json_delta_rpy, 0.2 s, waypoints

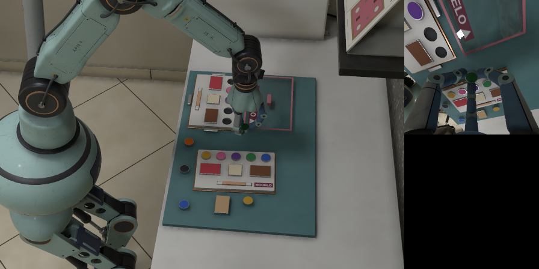R 472 -14 76, 0 -1 -100, 50 -86 1, 22, tips 0 -19 147, 16 10 146, -17 9 146. Base. Camera 344 -1212 1408, 1 66 -75, 100 -4 -3

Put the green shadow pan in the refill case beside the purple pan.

{"arm": {"position": {"x": -16.4, "y": 51.1, "z": -1.0}, "rotation": {"roll": 0.4, "pitch": 0.1, "yaw": 0.0}, "grip": 0.05, "thumb": {"thumb_x": 0.0, "thumb_y": 3.3, "thumb_z": -1.2}, "index": {"index_x": -4.4, "index_y": -2.3, "index_z": -1.9}, "middle": {"middle_x": 4.4, "middle_y": -2.6, "middle_z": -1.8}}}
